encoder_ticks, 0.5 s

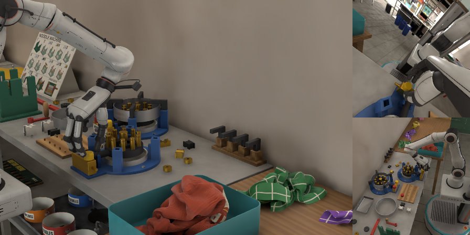R joints 7 16 109 -42 115 136, 405 -79 895, -4 1 -100, -100 0 4, 39, tips 21 37 177, 34 97 178, 9 96 178, -14 56 91, -30 55 82. Torso joints 437. Base. Camera -455 -1437 1513, 64 70 -31, 74 -68 -1
2130,2231,3291,1569,3359,3591,39,21,37,177,34,97,178,9,96,178,-14,56,91,-30,55,82,437,0,0,2048

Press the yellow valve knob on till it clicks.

2130,2222,3283,1554,3386,3576,31,21,42,177,34,92,178,9,93,178,-14,56,93,-30,56,85,437,0,0,2048
